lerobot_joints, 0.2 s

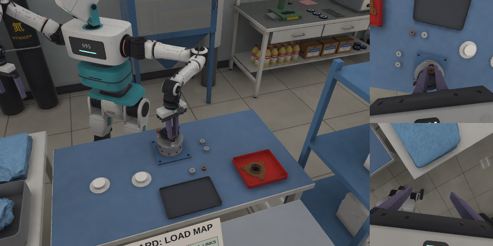R joints -26 130 23 115 -60 68 -144, 395 -321 226, 0 0 -100, 0 -100 0, 128. L joints 95 98 -95 106 89 -90 -114, 327 529 151, 0 0 -100, 85 -53 0, 20. Torso joints 388. Base. Camera 1271 948 1068, -72 -27 -63, -35 94 0
{"right_j1.pos": -26.4, "right_j2.pos": 129.6, "right_j3.pos": 23.0, "right_j4.pos": 115.0, "right_j5.pos": -60.5, "right_j6.pos": 68.4, "right_j7.pos": -143.6, "right_grip.pos": 100, "left_j1.pos": 94.6, "left_j2.pos": 97.8, "left_j3.pos": -94.5, "left_j4.pos": 105.7, "left_j5.pos": 89.4, "left_j6.pos": -90.3, "left_j7.pos": -114.3, "left_grip.pos": 16, "t1.pos": 387.9, "forward.pos": 0.0, "left.pos": 0.0, "turn_left.pos": 0.0}

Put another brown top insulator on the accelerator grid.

{"right_j1.pos": -26.5, "right_j2.pos": 129.6, "right_j3.pos": 23.0, "right_j4.pos": 115.0, "right_j5.pos": -60.5, "right_j6.pos": 68.4, "right_j7.pos": -143.6, "right_grip.pos": 100, "left_j1.pos": 94.0, "left_j2.pos": 97.8, "left_j3.pos": -95.1, "left_j4.pos": 105.8, "left_j5.pos": 89.1, "left_j6.pos": -89.1, "left_j7.pos": -114.2, "left_grip.pos": 0, "t1.pos": 387.9, "forward.pos": 0.0, "left.pos": 0.0, "turn_left.pos": 0.0}
